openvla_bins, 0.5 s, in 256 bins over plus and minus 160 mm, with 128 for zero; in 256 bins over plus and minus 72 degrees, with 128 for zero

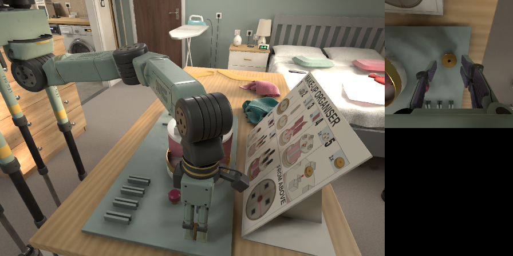R 12 193 455, -1 85 53, -20 51 -84, 52. Base. Camera 458, 1 -85 -52

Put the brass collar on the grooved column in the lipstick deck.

127 144 137 128 128 128 99 128 128 128
